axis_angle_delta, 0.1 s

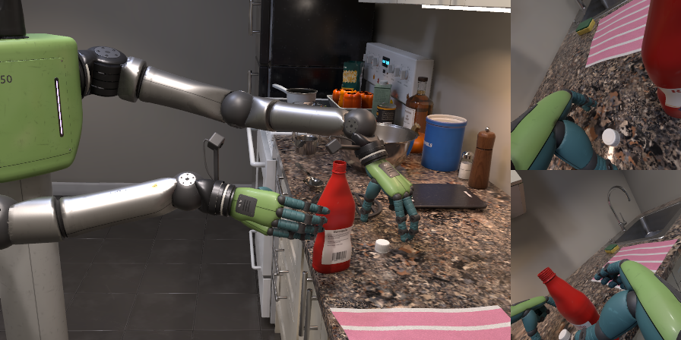R 677 249 141, 34 90 -28, 94 -31 14, 85, tips 15 -3 124, 21 97 126, 4 97 125, -12 98 122, -28 99 105. L 737 453 59, 0 1 -100, -99 14 1, 96, tips 15 8 124, 24 -104 125, 6 -104 126, -10 -40 66, -21 -39 59. Camera 1197 -466 510, -64 70 -32, 73 68 3

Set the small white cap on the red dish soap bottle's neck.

right position: 1.3 2.9 -0.8; gripper: 7.6; thumb: 0.0 0.5 0.0; index: 0.0 -0.4 0.0; middle: 0.0 -0.5 0.0; ring: 0.0 -0.5 0.0; little: 0.1 -0.2 0.1
left position: -0.1 0.3 -1.3; rotation: -0.94 0.14 0.32 0.1; gripper: 7.3; thumb: 0.0 -1.4 0.1; index: 0.0 1.2 0.1; middle: 0.0 1.1 0.0; ring: 0.0 0.0 0.0; little: 0.1 0.1 -0.1
